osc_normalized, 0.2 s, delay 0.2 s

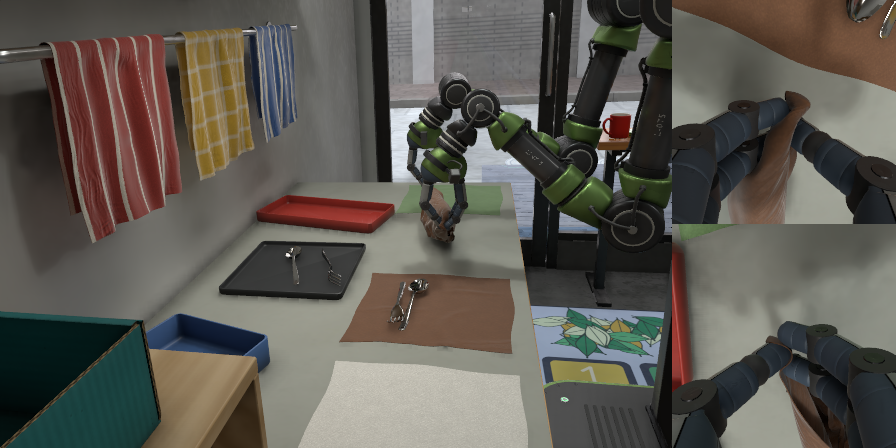R 523 -111 113, 0 0 -100, -100 0 0, 0, tips 0 -5 146, 12 5 148, -12 5 147. L 459 185 111, 1 0 -100, 97 25 0, 0, tips 0 6 146, 12 -6 147, -12 -6 147. Base. Camera 381 1334 515, 24 -91 -33, -97 -24 -6

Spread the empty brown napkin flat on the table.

[0.002, -0.010, -0.001, 0.000, 0.000, 0.000, 0.99, 0.000, 0.000, 0.000, 0.000, 0.000, 0.000, 0.000, 0.000, 0.000, -0.002, 0.006, 0.001, 0.000, 0.000, 0.000, 1.00, 0.000, 0.000, 0.000, 0.000, 0.000, 0.000, 0.000, 0.000, 0.000, 0.000, 0.000, 0.000]
